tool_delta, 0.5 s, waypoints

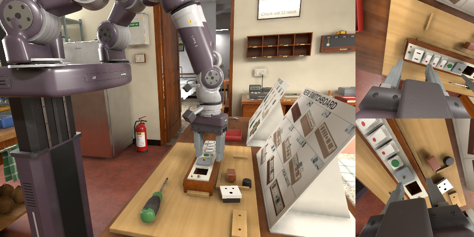R 83 265 620, -1 100 0, 84 0 -54, 55. L 117 220 811, 0 100 0, -14 0 -99, 55. Base. Camera 363, -1 24 97, 100 3 0

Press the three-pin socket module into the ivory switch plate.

R449577504500500599501 L501501500 B500500500
